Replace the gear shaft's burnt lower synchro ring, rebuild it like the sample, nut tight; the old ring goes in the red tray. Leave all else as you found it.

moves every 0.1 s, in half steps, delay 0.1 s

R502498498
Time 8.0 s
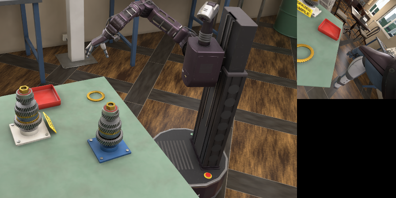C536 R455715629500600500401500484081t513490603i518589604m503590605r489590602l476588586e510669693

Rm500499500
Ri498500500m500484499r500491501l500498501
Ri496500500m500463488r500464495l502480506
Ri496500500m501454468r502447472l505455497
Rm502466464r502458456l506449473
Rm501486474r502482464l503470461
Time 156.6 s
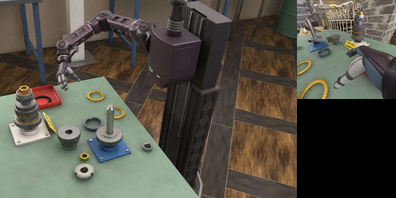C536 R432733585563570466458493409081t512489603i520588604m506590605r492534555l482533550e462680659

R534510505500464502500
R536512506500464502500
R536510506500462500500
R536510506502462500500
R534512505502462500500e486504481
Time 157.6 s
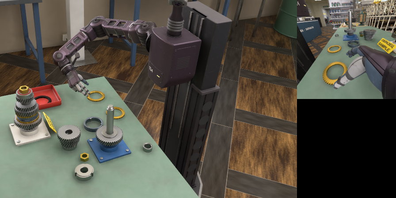C536 R448741590570571506516492402081t512489603i520588604m506590605r492534555l482533550e455685650

hold
hold
R502502498
R510514500
R518526502
R523532505
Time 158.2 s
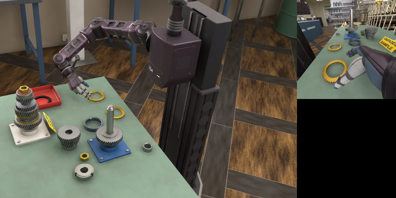C536 R449745591570571508518492402081t512489603i520588604m506590605r492534555l482533550e455686648

R527530506
R528518504
R526508502
R516504501
hold
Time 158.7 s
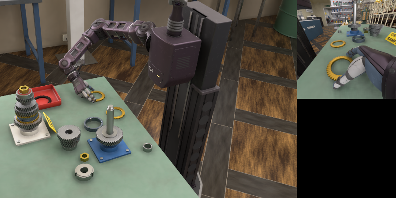C536 R455751592570571508519492402081t514488603i520588604m506590605r492534555l482533550e457688650

R504502501t498502500m499499500
Rt498513502i500491501m499488500
hold
Rt497511502i500493501m499499501
Rt497511502i500498501m499496501
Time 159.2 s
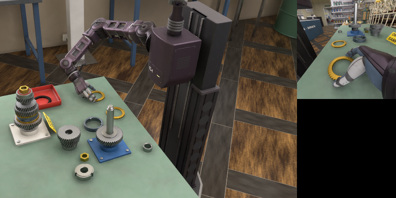C536 R456751592570571508519493402081t516491603i520581605m506587604r492534555l482533550e457688651

Rt497520503i500495501m499490501r500500498l500500498
Rt498529502i500490501m499483501
Rt498530502i499490501m499482501r500500497l501500498
Rt497528501l501501498
Rm499481500r500500498
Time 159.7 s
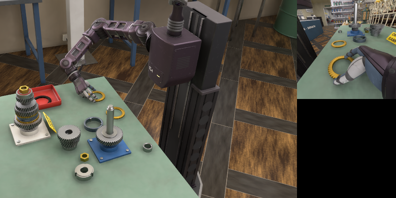C536 R456751592570571508519492402073t516495605i519571607m506589605r492534553l482533548e457688651

Rr500500498l500500498
Rm500479501r500500498l500500498
R502496498t495525501m500479501r500500498
R502482498
R501458496r500501498l500500498
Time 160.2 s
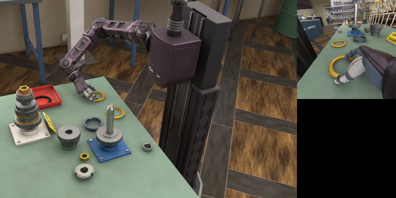C536 R456750592570571508519493402070t515497605i519568607m505591605r492534550l482534545e457688651

R501430496
R505410489t501524501m501477501r500501498l500501498
R510400473
R514406454e497472503
R519414432500502500500e486478489
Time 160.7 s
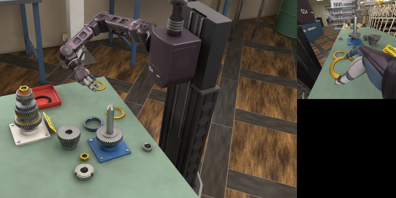C536 R457729588570571508518493402071t513497605i519568607m505591605r492535547l482535543e459681656

R524424419r499501499e478490477
R525430413500502498500e472494467
R525436413500504498500e467492456
R526436409e466492452
R528440408498502500500e463490443
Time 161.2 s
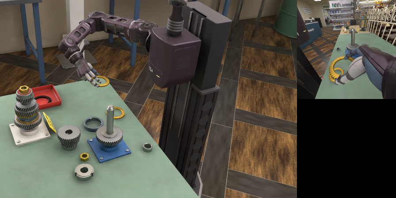C536 R463710567570571507517493402071t513497605i519568607m505591605r491536547l482535543e453677648

R529444406498502500500t502524501m500477501e464488439
R529452404500504500500e464484429
R530458402
R530464400498504500500
R528470398498504500500
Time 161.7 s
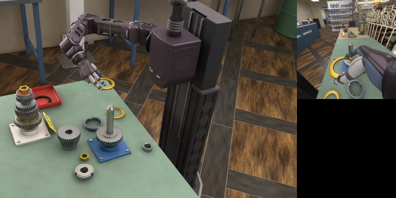C536 R471696541570571506515493401070t515496605i519568607m504591605r491536547l482535543e443673629

R531476396e482484406
R531480394500504500500e487478401
R531484396t499524501e495484403
R528486402e502490406
R521496421498504502500e506494426
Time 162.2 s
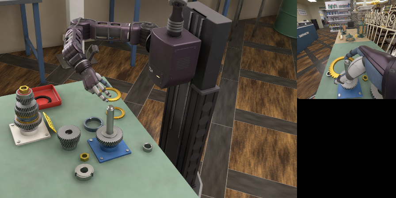C536 R479691513571571504513493401070t515497605i519568607m504591605r491536547l482535543e439669603

R515514452e503504458
R507520479e502508482
R504510493
hold
Rt498523501
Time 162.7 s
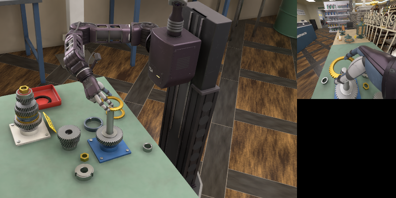C536 R482693504571571503511492401070t515497605i519568607m504591605r491536547l482535543e440669591

hold
hold
R502500500
hold
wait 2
R504518501
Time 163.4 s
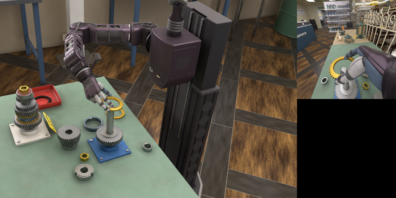C536 R482693504570571502511492401070t513497605i519568607m504591605r491536547l482535543e440669592

R504538501
R504562501
R502580500
R504588499e506552501
R504588499m501476501e507544497
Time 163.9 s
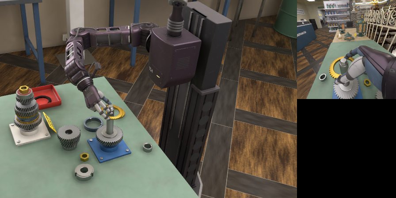C536 R482706504571571502511492401070t513497605i519568607m504591605r491536547l482535543e440677592

R506576499499500504500
R509564498501500506500
R507550497500500508500
R505538497499500506500
R504524499499500504500
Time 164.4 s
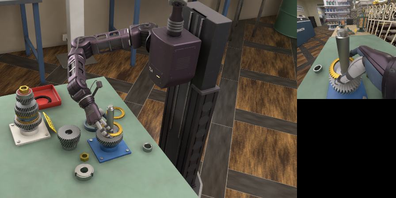C536 R483726504568573503512493401071t513496605i519568607m504591605r491536547l482535543e442687591

R502518500
R495510503
R493506505
R490504506
R490504506500500498500t495522500m501476500
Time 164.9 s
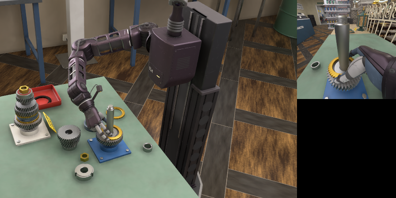C536 R482730504567574502512493401070t517497605i519568607m505590605r491536547l482535543e443689591

R495504503501500494500
R502504498500500492500
R504502499499500494500
hold
hold
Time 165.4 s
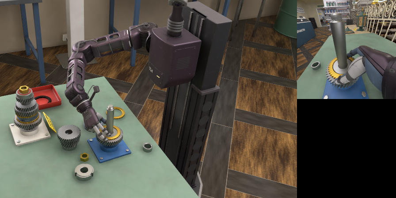C536 R481730505570571502511492401071t514496605i519568607m505590605r491536547l482535543e444692592

Rt499511501m500488501
Rt500501500m500500501
Rt500498500i500502500m500499500
Rt500497500i500505501m500499500
Rt499494499i500509500r500500501l500500501
Rt499494498i500511499m500497500r500498505l501498502
Rt498495498i501513498m500496501r500499504l500498504
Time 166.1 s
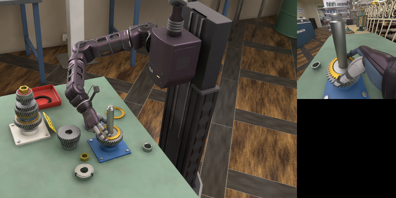C536 R481731505571571502511492401078t514492604i519573608m505592605r491536547l482535543e444692592

Rt499498499i501515496m501495501r501498503l500499503
Rt499500500i501509497r500500504
R498500498t500501501m501495501r500500504l500501503
R493498494i500501500
R485494493m500495501l500500501
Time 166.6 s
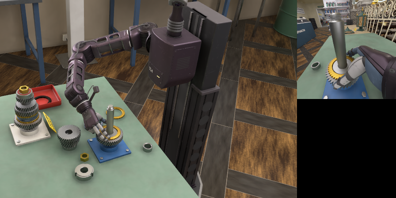C536 R480731504571571502511492401081t513488603i520589604m506591605r491534554l481534548e444692592

R477486493r500500501l501500501
R475478494
R480474498m500502500
R488478499l500499501
R494488499m500503499
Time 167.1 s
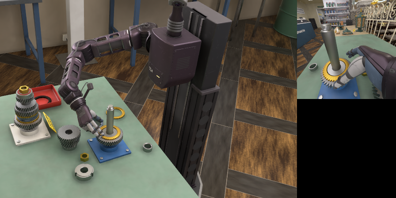C536 R475726503571571502511492401081t513489603i520589604m506588606r491534556l482534549e443691590

Re498492500
hold
hold
hold
R488492497
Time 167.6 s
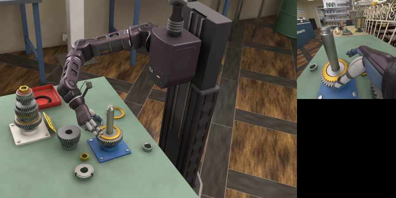C536 R474725503571571502511492401081t513489603i520589604m506590605r491534556l482533550e443689590

R472484496
R459480489502502502500
R457482480501506504500
R473496465503514507500
R490512451504522511500
